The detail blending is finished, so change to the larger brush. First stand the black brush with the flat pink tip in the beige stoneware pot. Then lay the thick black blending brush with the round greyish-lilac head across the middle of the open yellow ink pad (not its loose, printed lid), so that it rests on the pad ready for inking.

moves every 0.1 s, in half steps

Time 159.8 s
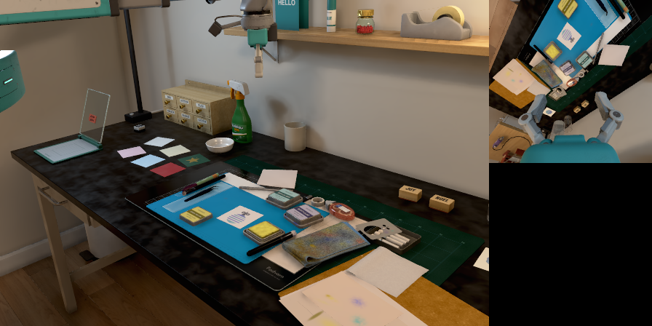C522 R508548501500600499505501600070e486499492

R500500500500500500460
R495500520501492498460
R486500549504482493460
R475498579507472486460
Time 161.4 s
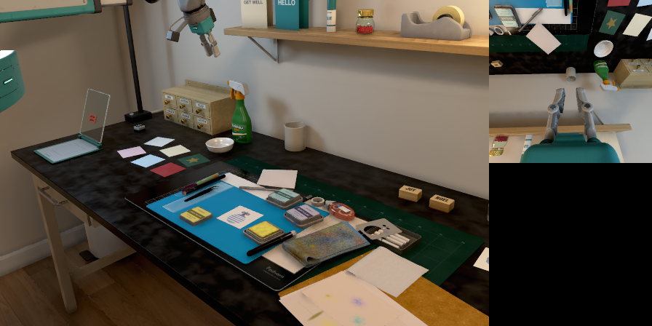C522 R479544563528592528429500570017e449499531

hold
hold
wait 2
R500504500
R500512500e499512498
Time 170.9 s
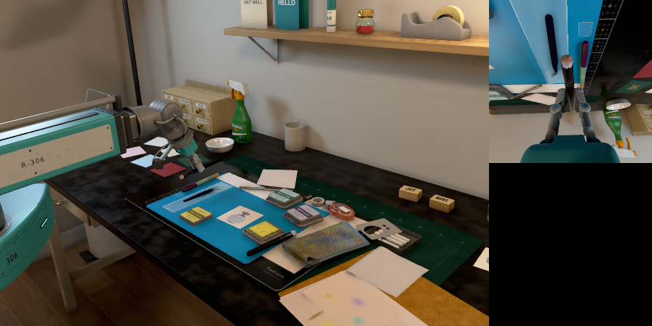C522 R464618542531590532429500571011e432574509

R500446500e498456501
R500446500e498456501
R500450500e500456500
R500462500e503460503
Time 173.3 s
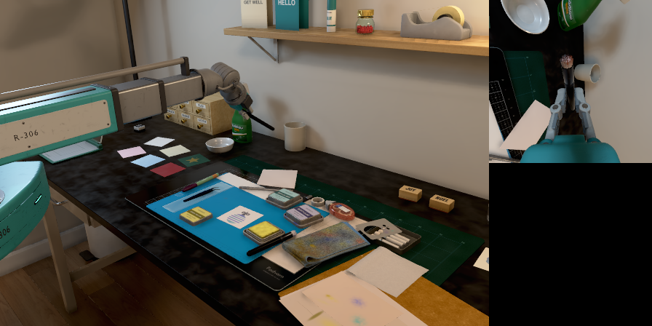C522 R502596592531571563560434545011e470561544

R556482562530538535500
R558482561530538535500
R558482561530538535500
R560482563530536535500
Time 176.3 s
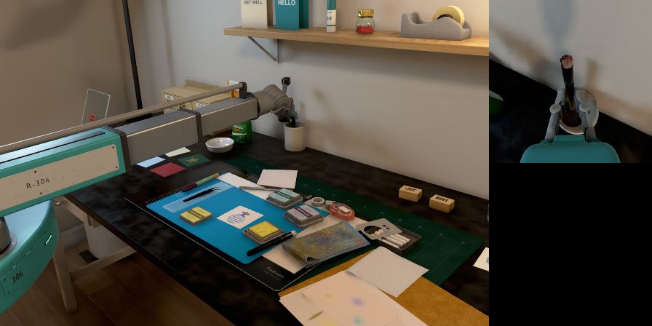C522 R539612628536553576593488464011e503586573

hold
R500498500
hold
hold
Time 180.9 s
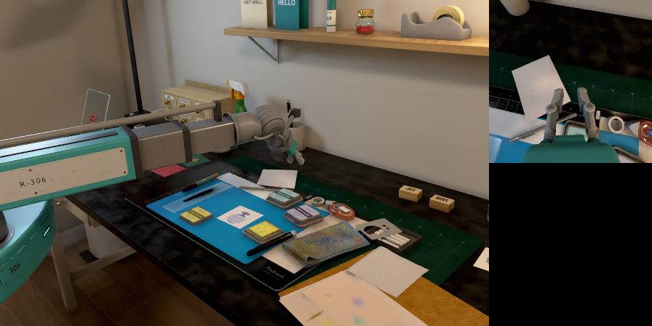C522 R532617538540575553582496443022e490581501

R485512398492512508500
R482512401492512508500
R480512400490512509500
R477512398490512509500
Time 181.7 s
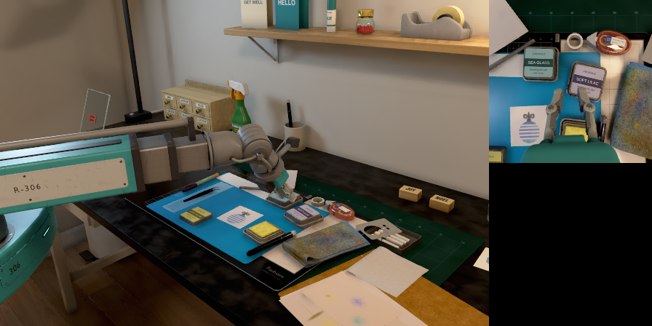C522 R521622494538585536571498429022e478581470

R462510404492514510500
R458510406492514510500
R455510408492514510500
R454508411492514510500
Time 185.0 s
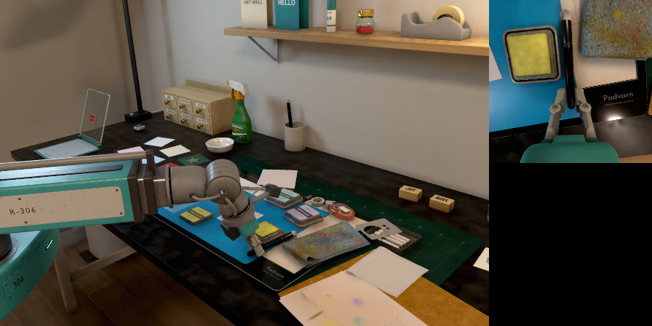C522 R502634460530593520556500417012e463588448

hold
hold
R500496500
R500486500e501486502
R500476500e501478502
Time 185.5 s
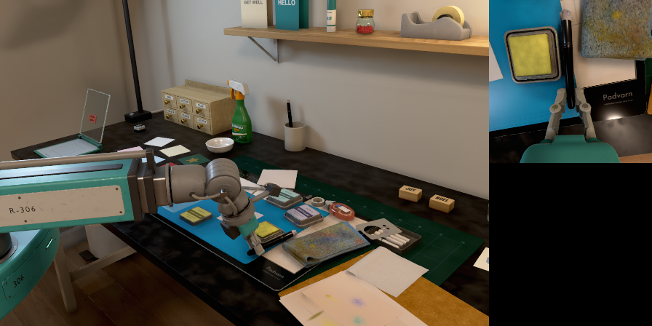C522 R502633460530593520556500417012e463587448

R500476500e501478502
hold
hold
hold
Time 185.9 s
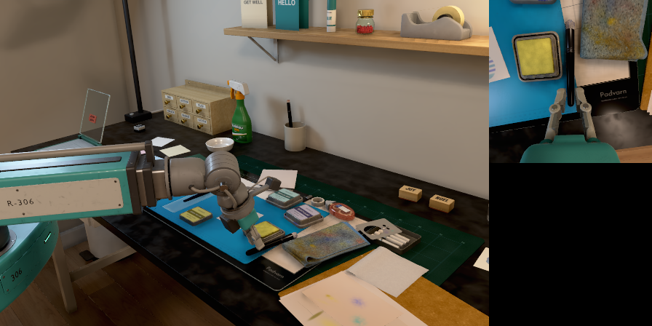C522 R502630460530593520556500417013e463584448

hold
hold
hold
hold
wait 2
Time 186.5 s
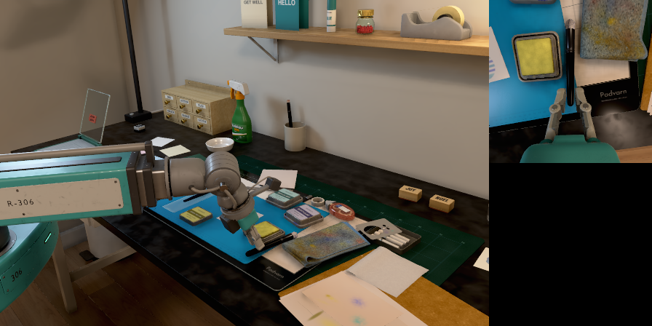C522 R502630460530593520556500417013e463584448

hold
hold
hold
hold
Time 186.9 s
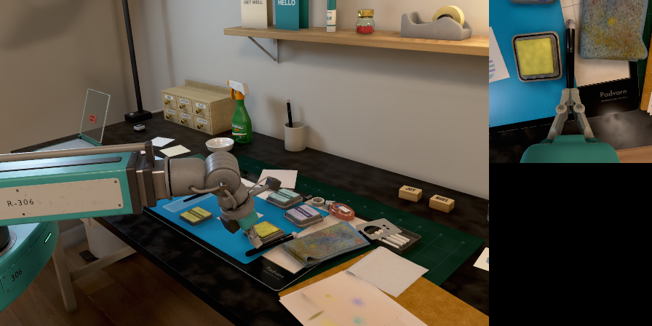C522 R502630460530593520556500417000e463584448

hold
R501500502500506500521
R503500503500512500500
hold
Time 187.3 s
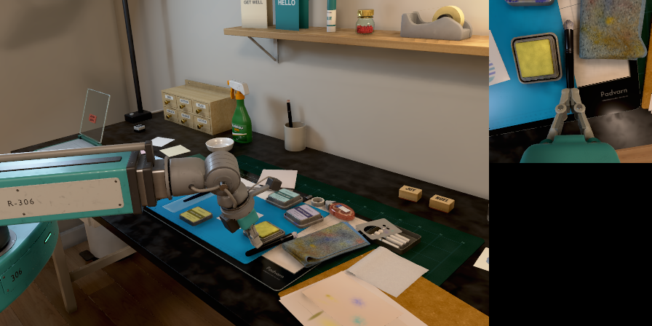C522 R502630460531593519553500415002e463584448

hold
hold
hold
hold
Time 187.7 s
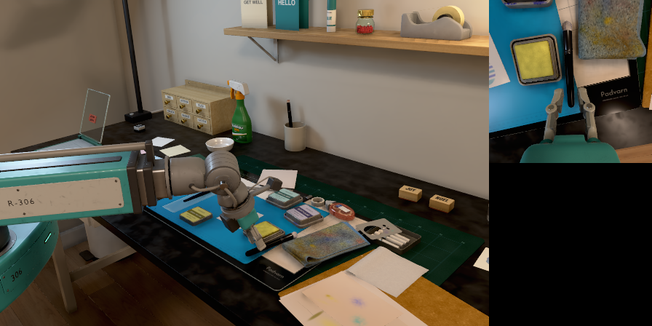C522 R502630460531593519552500415021e463584449

hold
R500504500
R500512500e500514500
R500522500e500522500
R500520500e500520500
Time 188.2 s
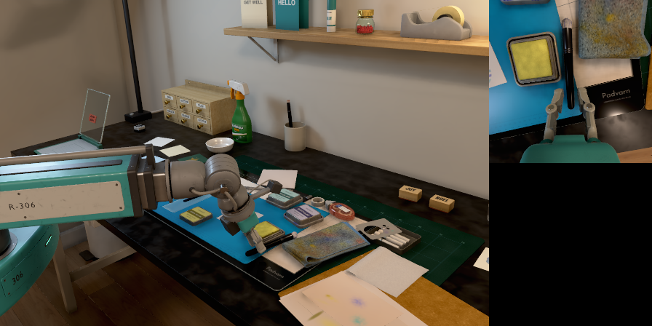C522 R502632460531593519552500415021e463587448

R500510500
hold
hold
hold
R500500500500500500479
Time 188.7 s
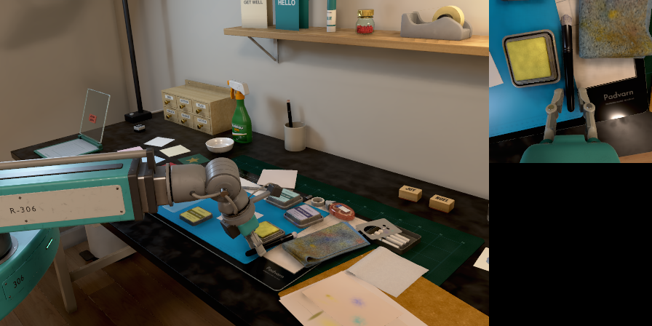C522 R502634460531593519552500415021e463588448

hold
hold
hold
hold
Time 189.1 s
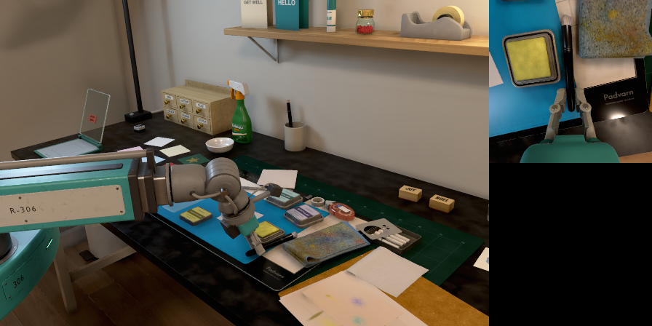C522 R502634460531593519552500415013e463588448

hold
hold
hold
R500498500
R500490500e500490500
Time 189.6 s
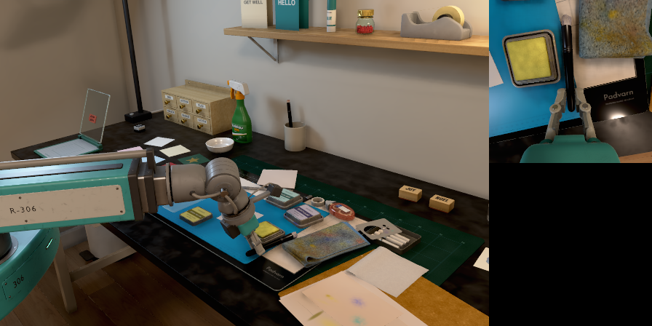C522 R502633460531593519552500415012e463588448

R500478500e500478500
R500474500e500476500
R500484500e500484500
hold
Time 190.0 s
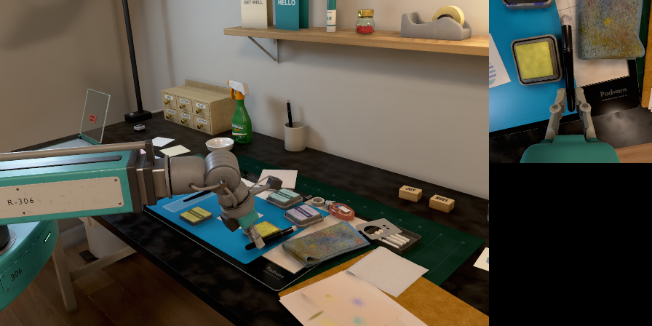C522 R502629460531593519552500415012e463584449

hold
hold
R504496501503500495500
R509494502506500492500
R513490509508498490500
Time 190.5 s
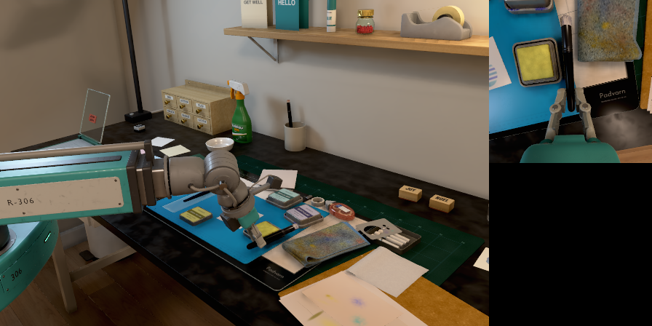C522 R503629460533592520552500415012e462584448

R513490519507494488500
R508490531506490490500
R500494537504488493500
R489500536500488500500
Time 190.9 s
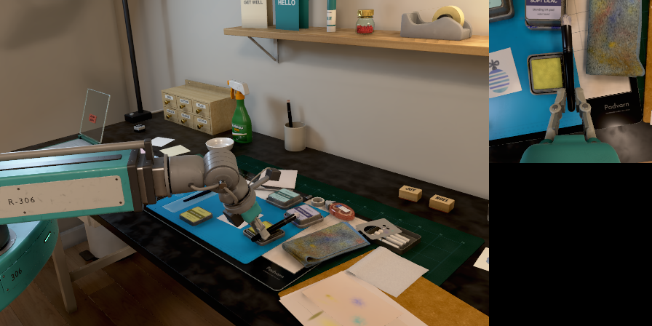C522 R505627466538589526558500418012e462584450

R480504532497488505500
R475508523492492510500
R474510511491494513500
R483508505492496510500
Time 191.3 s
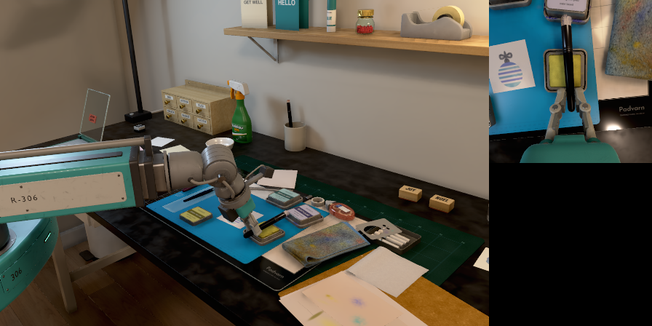C522 R500629472531592525563500422012e461584455

R490504501495500505500
R496502499497500503500
hold
hold
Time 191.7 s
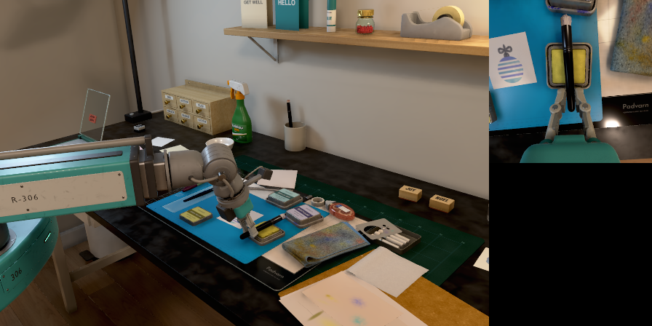C522 R499629472528593522563500423012e461584456

R500500500500500500518
hold
hold
hold
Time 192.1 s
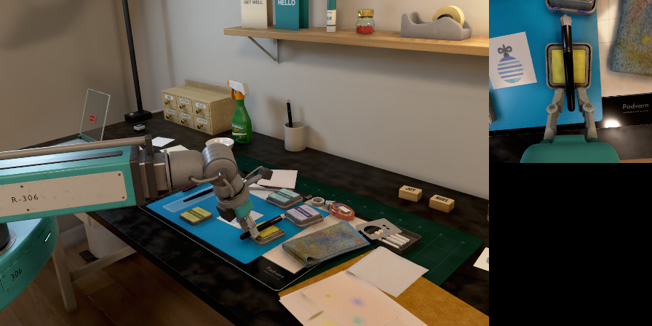C522 R499629472528593522563500423023e461584456

hold
hold
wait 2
R500496500
R500484500e500484500
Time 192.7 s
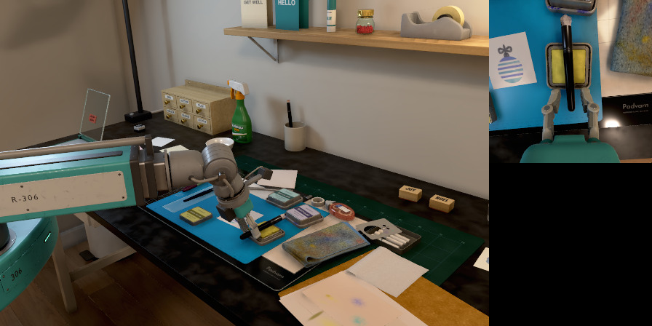C522 R499629472528593522563500423030e461584456

R500468500e500468500
R500452500e499458498
R500442500e497456497
R500442500e497456497
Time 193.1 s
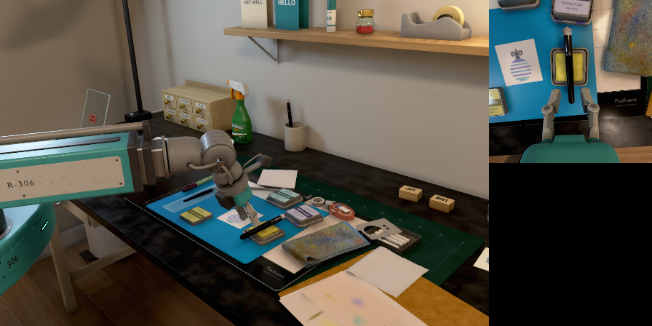C522 R499621472529593523563500423030e461575456

R500444500e498456499
R500446500e500456500
R500446500e500456500
R500454500e502456501
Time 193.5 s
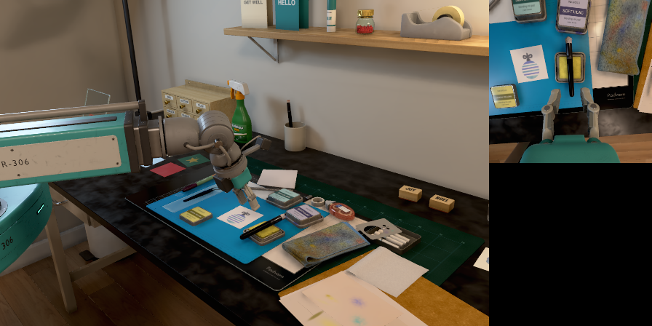C522 R499611472529593523563500423030e460565456

R500470500e505468503
hold
hold
hold
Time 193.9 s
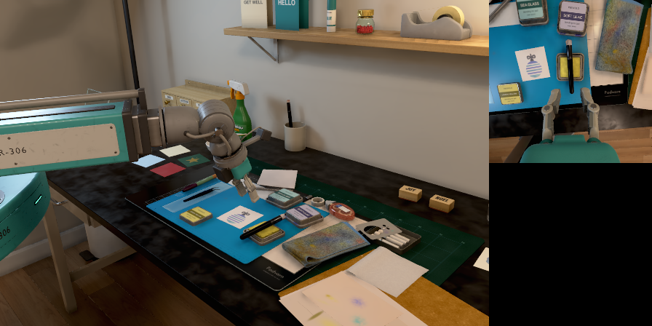C522 R499607472528593522563500423030e461561456

hold
hold
hold
hold
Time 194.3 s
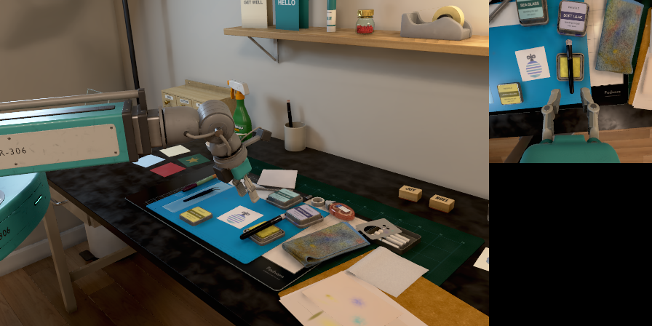C522 R499607472528593522563500423030e461561456

hold
hold
hold
hold
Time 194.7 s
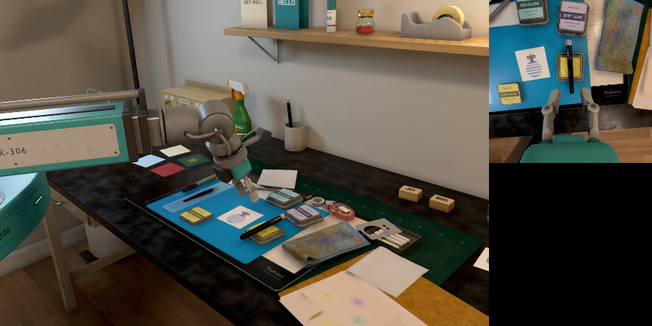C522 R499607472528593522563500423030e461561456

done
